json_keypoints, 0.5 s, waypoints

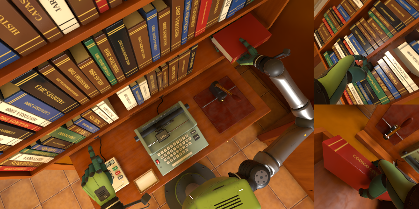R 562 -539 1344, 100 -2 4, 4 -9 -100, 56, tips 15 12 124, 21 84 125, 4 82 124, -12 84 122, -28 92 108. L 429 269 1526, 81 -2 -58, -58 2 -81, 0, tips 33 -78 95, 29 -110 122, 5 -40 64, -10 -38 59, -22 -37 55. Camera 264 84 2252, 28 -13 -95, -56 -83 -6
{"right": {"points": [442.2, -537.0, 1338.7, 560.6, -536.0, 1381.7, 563.6, -542.6, 1305.5], "thumb": [14.8, 11.7, 124.4], "index": [21.1, 84.4, 125.1], "middle": [4.0, 82.0, 124.4], "ring": [-12.2, 83.7, 121.7], "little": [-27.6, 92.1, 108.2]}, "left": {"points": [331.6, 271.0, 1596.0, 423.2, 269.0, 1517.9, 434.8, 268.7, 1534.2], "thumb": [33.0, -77.7, 94.5], "index": [29.1, -110.2, 121.5], "middle": [5.4, -40.4, 63.8], "ring": [-9.7, -37.6, 58.7], "little": [-22.0, -37.4, 54.8]}}

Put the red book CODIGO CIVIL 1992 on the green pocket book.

{"right": {"points": [442.0, -537.1, 1334.7, 560.5, -536.2, 1378.9, 563.2, -542.8, 1299.2], "thumb": [14.9, 11.2, 124.4], "index": [21.4, 84.2, 125.6], "middle": [4.0, 88.8, 125.5], "ring": [-12.2, 82.6, 121.5], "little": [-27.8, 93.0, 107.5]}, "left": {"points": [331.8, 271.0, 1596.0, 423.4, 268.9, 1517.8, 435.1, 268.6, 1534.1], "index": [29.0, -109.8, 121.5], "middle": [5.4, -40.0, 64.4], "ring": [-9.4, -38.1, 58.3], "little": [-21.2, -37.0, 54.8]}}
